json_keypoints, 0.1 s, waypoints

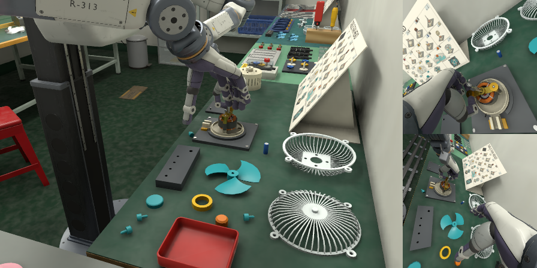R 458 -259 193, 0 -1 -100, 49 87 0, 96, tips 15 -12 123, 21 106 124, 4 106 125, -13 107 122, -28 104 102. L 431 34 63, -2 1 -100, -96 -26 2, 6, tips 19 -31 105, 18 -61 107, 6 -44 74, -10 -41 66, -22 -40 59. Base. Camera 628 -820 459, -28 83 -48, 95 32 0
{"right": {"points": [457.8, -258.0, 313.2, 429.5, -309.2, 193.5, 486.7, -208.3, 192.9], "thumb": [15.0, -12.0, 123.1], "index": [21.1, 105.7, 124.2], "middle": [4.0, 106.3, 125.3], "ring": [-12.5, 106.7, 121.6], "little": [-28.1, 104.4, 102.2]}, "left": {"points": [433.6, 32.5, 182.9, 418.1, 30.6, 63.2, 443.5, 37.5, 62.7], "thumb": [18.6, -30.9, 105.4], "index": [18.3, -60.5, 107.0], "middle": [6.1, -43.8, 74.2], "ring": [-9.6, -40.8, 66.5], "little": [-21.5, -40.1, 59.4]}, "base": [0.0, 0.0, 0.000]}

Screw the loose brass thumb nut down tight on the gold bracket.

{"right": {"points": [457.5, -258.2, 313.6, 428.9, -309.0, 193.7, 487.5, -208.9, 193.4]}, "left": {"points": [432.0, 32.5, 183.9, 421.2, 31.3, 64.0, 440.5, 36.6, 63.8], "thumb": [17.1, -35.2, 104.4], "index": [18.7, -56.6, 106.4], "middle": [6.1, -43.9, 74.3], "ring": [-9.6, -40.8, 66.6], "little": [-21.4, -40.1, 59.5]}, "base": [0.0, 0.4, 0.000]}
